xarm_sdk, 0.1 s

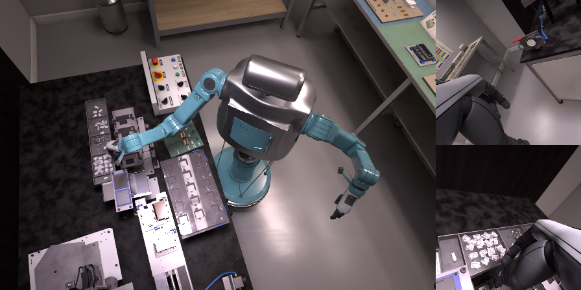R 497 -514 386, 22 -2 -97, -18 -98 -2, 2, tips 15 34 124, 16 59 125, 6 44 75. L 265 465 424, 0 0 -100, -100 -1 0, 39, tips 15 -10 124, 15 -84 125, 6 -44 74. Base. Camera 798 84 1634, -42 -15 -89, -45 89 6
right.set_servo_cartesian([496.9, -513.6, 386.0, -178.9, -12.9, -10.4])
right.set_gripper_position(19)
right.move_thumb(15.0, 34.3, 124.2)
right.move_index(15.9, 59.1, 125.3)
right.move_middle(6.5, 43.7, 74.5)
left.set_servo_cartesian([265.0, 465.2, 424.4, -179.7, -0.1, -89.6])
left.set_gripper_position(346)
left.move_thumb(15.1, -9.8, 124.1)
left.move_index(14.8, -84.0, 125.3)
left.move_middle(6.1, -43.8, 74.1)
base.move(0.0, 0.0, 0.0)

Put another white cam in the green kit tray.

right.set_servo_cartesian([502.4, -536.9, 386.0, -179.4, -12.4, -20.3])
right.move_thumb(15.1, 34.0, 124.2)
right.move_middle(6.5, 43.8, 74.6)
left.set_servo_cartesian([265.1, 465.2, 424.4, -179.9, -0.1, -89.6])
left.set_gripper_position(347)
left.move_thumb(14.4, -9.3, 124.1)
left.move_index(14.9, -83.4, 125.3)
left.move_middle(6.1, -43.8, 74.2)
base.move(-0.1, -0.1, 0.0)
